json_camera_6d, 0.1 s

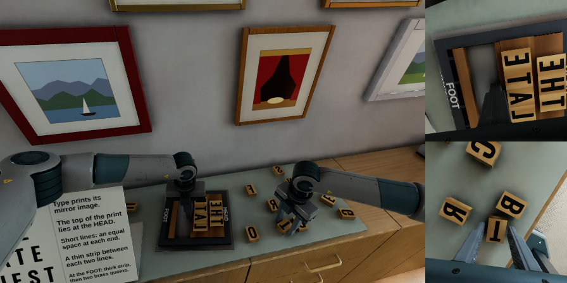R 262 301 720, 0 78 62, 52 53 -67, 48. L -90 277 757, -1 78 62, 100 -1 2, 0. Base. Camera 719, 0 -78 -62
{"right": {"position": [0.262, 0.301, 0.720], "rotation": [0.855, -0.321, 0.407, 0.518, 0.530, -0.671], "gripper": 0.048}, "left": {"position": [-0.090, 0.277, 0.757], "rotation": [-0.021, -0.621, 0.784, 1.000, -0.008, 0.021], "gripper": 0.000}, "base": [0.000, 0.000, 0.000]}

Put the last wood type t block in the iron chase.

{"right": {"position": [0.263, 0.301, 0.720], "rotation": [0.855, -0.321, 0.407, 0.518, 0.530, -0.671], "gripper": 0.048}, "left": {"position": [-0.088, 0.277, 0.757], "rotation": [-0.019, -0.622, 0.783, 1.000, -0.008, 0.018], "gripper": 0.000}, "base": [0.000, 0.000, 0.000]}
